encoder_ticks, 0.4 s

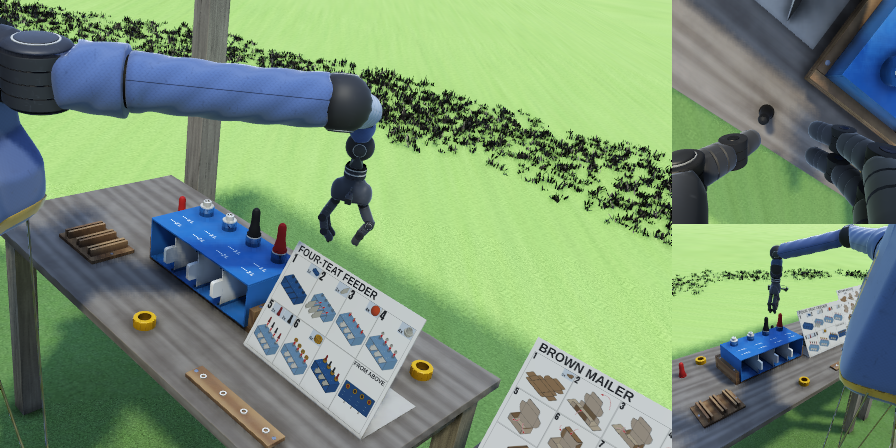R joints 95 68 -113 81 -72 5 8, 726 -697 223, 0 2 -100, -11 99 2, 48, tips 0 -36 177, 15 35 178, -15 34 178. Torso joints 881. Base. Camera -1003 -1114 1093, 88 22 -43, 31 -94 14
3129,2819,765,2975,1230,2109,2137,48,0,-36,177,15,35,178,-15,34,178,881,0,0,2048

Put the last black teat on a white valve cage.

3042,2764,753,2850,1313,2129,2083,49,0,-36,177,15,35,178,-15,34,178,881,0,0,2048
